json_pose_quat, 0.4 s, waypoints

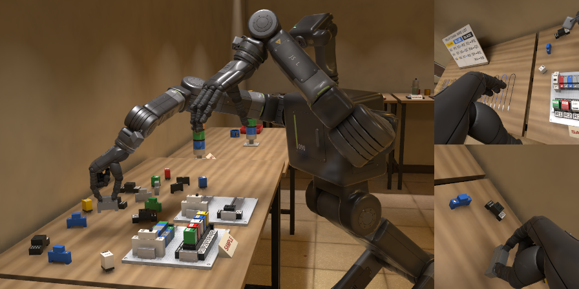R 691 -73 115, 0 0 -100, 98 -19 0, 9, tips 15 29 124, 16 63 125, 7 44 69, -10 41 61, -21 40 55. L 486 233 338, 0 0 -100, -100 0 0, 96, tips 15 12 123, 21 -106 124, 4 -106 125, -13 -107 122, -28 -104 102. Base. Camera 901 1178 502, -39 -90 -20, -92 40 -3
{"right": {"position": [0.691, -0.073, 0.115], "rotation": [0.001, 0.771, 0.636, 0.002], "gripper": 0.009, "thumb": [0.015, 0.029, 0.124], "index": [0.016, 0.063, 0.125], "middle": [0.007, 0.044, 0.069], "ring": [-0.010, 0.041, 0.061], "little": [-0.021, 0.040, 0.055]}, "left": {"position": [0.486, 0.233, 0.338], "rotation": [0.002, 0.707, -0.707, 0.001], "gripper": 0.096, "thumb": [0.015, 0.012, 0.123], "index": [0.021, -0.106, 0.124], "middle": [0.004, -0.106, 0.125], "ring": [-0.013, -0.107, 0.122], "little": [-0.028, -0.104, 0.102]}, "base": [0.000, 0.000, 0.000]}

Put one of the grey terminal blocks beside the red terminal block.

{"right": {"position": [0.588, -0.092, 0.164], "rotation": [-0.001, 0.817, 0.576, -0.001], "gripper": 0.000, "thumb": [0.016, 0.042, 0.120], "index": [0.018, 0.050, 0.121], "middle": [0.007, 0.044, 0.065], "ring": [-0.010, 0.042, 0.057], "little": [-0.021, 0.041, 0.052]}, "left": {"rotation": [0.001, 0.707, -0.707, 0.000]}}
